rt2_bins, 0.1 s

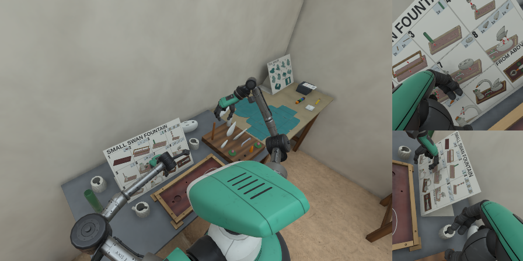R 459 -398 274, -1 0 -100, 65 76 -1, 31, tips 15 23 125, 23 69 125, 6 70 125, -10 40 66, -22 39 60. L 515 -31 90, 0 -1 -100, -99 15 -1, 51, tips 15 -14 124, 24 -80 126, 6 -80 126, -10 -40 66, -22 -39 60. Base. Camera 4 258 889, 52 -52 -67, -68 -73 4

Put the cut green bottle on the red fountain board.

0 128 128 128 128 128 128 172 128 128 128 128 128 128 128 128 128 128 128 128 128 128 128 133 146 133 128 128 122 118 128 128 128 128 128 128 128 128 128 128 128 128 128 128 128 128 128 128
